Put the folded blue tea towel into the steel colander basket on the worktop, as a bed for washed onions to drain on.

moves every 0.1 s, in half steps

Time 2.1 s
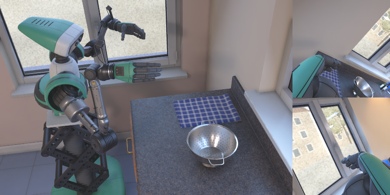C537 R493647496589525539546459421096t515488623i521606624m504606625r487607622l472604602e435730485 L466679628527526407404502472096t515512623i521394624m504394625r487393622l472396602e391733706

hold
R502500502
R511506504496498503500
R528516509489492508500e505502507
R548528517483488516500e512502512
R567540528475482519500e518502519
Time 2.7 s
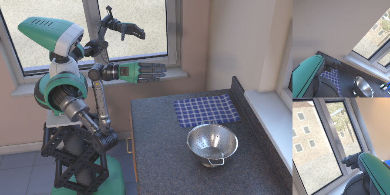C537 R498650498585532541552456427096t515488623i521606624m504606625r487607622l472604602e436730486 L466680628527526407404502472096t515512623i521394624m504394625r487393622l472396602e391733706

R583552539470476522500e518504521
R595564549464470523500e521504526
R602580562458464524500e525504532
R607592577452458524500e527504535
R607604591447452522500e530502539
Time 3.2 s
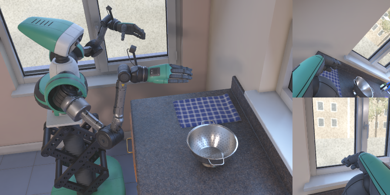C537 R521669512562563546578451462096t515488623i521606624m504606625r487607622l472604602e442731493 L466680628527526407404502472096t515512623i521394624m504394625r487393622l472396602e391733706

R605616602447446519500e531502543
R597624612446442515500e530502547
R586630618445440509500e528500550
R574634620446438504500
R562636618449436500500
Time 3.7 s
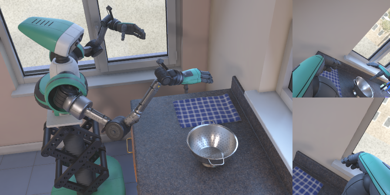C537 R543702540532589532586458529096t515488623i521606624m504606625r487607622l472604602e450730505 L466680628527526407404502472096t515512623i521394624m504394625r487393622l472396602e391733706

R550634612451438497500
R539630605454440493500e521492547
R529622594460444492500e519490543
R522614579464448491500e516490542
R515600566467452488500e514490540
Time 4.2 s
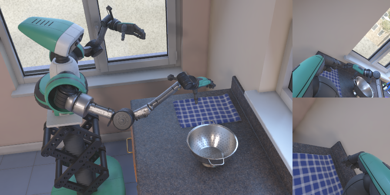C537 R552735565526596510555477580096t515488623i521606624m504606625r487607622l472604602e456727518 L466680628527526407404502472096t515512623i521394624m504394625r487393622l472396602e391733706

R510588553469458488500e511492535
R508574539476466490500e508492531
R505560527480472492500e507494525
R504544520484478493500e506494519
R503530514489484494500e503496514
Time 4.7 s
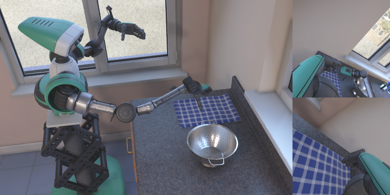C537 R554753574532595497527493596096t515488623i521606624m504606625r487607622l472604602e458725525 L466680628527526407404502472096t515512623i521394624m504394625r487393622l472396602e391733706

R501514506
hold
R498500500500500500500
hold
R500500500
R500504502
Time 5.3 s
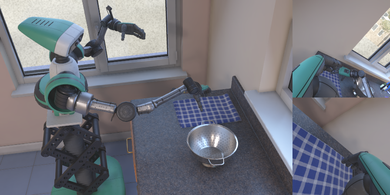C537 R555755575534594496524495597096t515488623i521606624m504606625r487607622l472604602e458725526 L466680628527526407404502472096t515512623i521394624m504394625r487393622l472396602e391733706

R498518511
R496534519
R496548521
R498554519
R498552513
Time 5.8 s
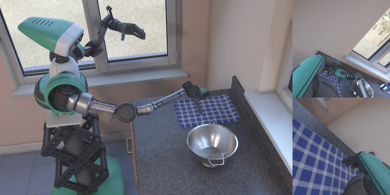C537 R554764579534594496524495597096t515488623i521606624m504606625r487607622l472604602e457729528 L466680628527526407404502472096t515512623i521394624m504394625r487393622l472396602e391733706

R500540508
R499530504
R498524502
R500520500
R500518500
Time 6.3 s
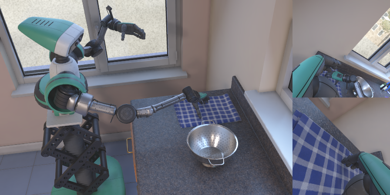C537 R554772580534594496524495597096t514487623i521606624m504606625r487607622l472604602e456731530 L466680628527526407404502472096t515512623i521394624m504394625r487393622l472396602e391733706

hold
hold
Rt503502501
Rt504502501
Rt503505502i500497501m500497500r500497500l500498501
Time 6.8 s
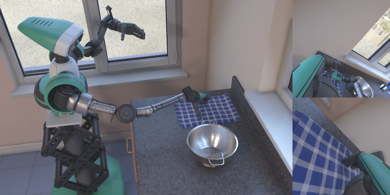C537 R554772580534594495524496597096t513486622i521606624m504606625r487607622l472604602e456731530 L466680628527526407404502472096t515512623i521394624m504394625r487393622l472396602e391733706

Rt502506502i500495501m500495500r500495500l500497502
Rm500495500r500495500
Ri500493501m500495500r500495500
Ri500493501m500495500r500495500l500497502
Rm500495500r500495500l500496502
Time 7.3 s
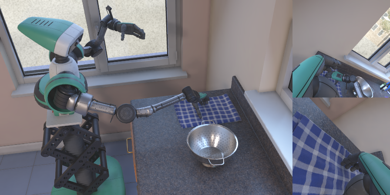C537 R554772580534594496524496597096t512487623i520599625m504598625r488598622l472600605e456731530 L466679628527526407404502472096t515512623i521394624m504394625r487393622l472396602e391733706

Rt503501500i500495500m500495500r500495500
Ri501495500m500495500r500495500
Ri501495500m500495500r500495500l500498501
Ri501494500m500495500r500495500
Ri500493500m500495500r500495500l500498501
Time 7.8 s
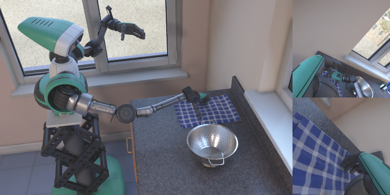C537 R554772580534594496524495597091t513487622i521594625m504590625r488590622l472596606e456731530 L466679628527526407404502472096t515512623i521394624m504394625r487393622l472396602e391733706

Ri500493500m500495500r500495500l501496501
Ri500493501m500495500r500495500l501496502
Ri501492501m500495500r500495500l500498501
Rm500495500r500495500l500494502
Rm500495500r500495500l500492501
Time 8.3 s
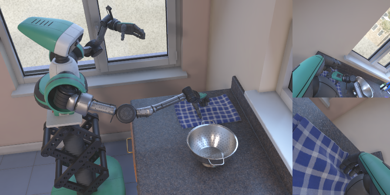C537 R554772580535594496524495597084t513487622i521588625m504583625r488582622l472589609e456731530 L466679628527526407404502472096t515512623i521394624m504394625r487393622l472396602e391733706

Rm500495500r500495500
Rm500495500r500495500l500496500
R500512498i500495500m500495500r500495500l500495500
Rm500495500r500495500l500495500
Rm500495500r500495500l500495500
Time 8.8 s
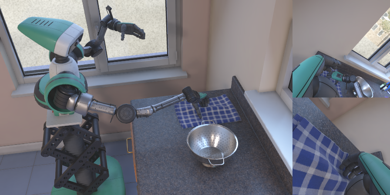C537 R554772580535594497524495597080t513487622i520587625m504575625r488575622l473580609e456732530 L466679628527526407404502472096t515512623i521394624m504394625r487393622l472396602e391733706

Ri501495500m500495500r500495500l500495500
Rm500495500r500495500l500495500
Ri501495500m500495500r500495500l500495500
Ri501494500m500495500r500495500l500495500
Rm500495500r500495500l500495500
